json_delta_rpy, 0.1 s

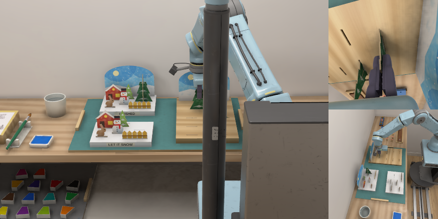R 625 197 85, 0 -1 -100, 100 1 0, 2. Camera -1137 251 846, 91 4 -42, 3 -100 -2

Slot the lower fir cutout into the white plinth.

{"arm": {"position": {"x": 0.4, "y": 0.1, "z": 1.3}, "grip": 0.00}}
